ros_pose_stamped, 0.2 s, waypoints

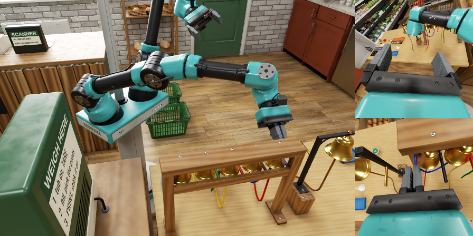R 900 -119 1105, 63 -54 -56, -65 -76 0, 4. L 490 88 1325, 90 -40 -20, -44 -76 -48, 94. Camera 1001 -766 1619, -49 63 -60, 79 61 -1
right_pose: {position: {x: 0.9004, y: -0.1186, z: 1.1051}, orientation: {x: 0.830, y: -0.305, z: 0.437, w: 0.163}}
right_gripper: {position: 0.0036}
left_pose: {position: {x: 0.4902, y: 0.0879, z: 1.3252}, orientation: {x: -0.693, y: 0.346, z: -0.632, w: 0.030}}
left_gripper: {position: 0.0940}

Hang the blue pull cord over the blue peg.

right_pose: {position: {x: 0.9136, y: -0.0986, z: 1.0894}, orientation: {x: 0.828, y: -0.304, z: 0.442, w: 0.164}}
right_gripper: {position: 0.0000}
left_pose: {position: {x: 0.4904, y: 0.0880, z: 1.3251}, orientation: {x: -0.692, y: 0.346, z: -0.632, w: 0.030}}
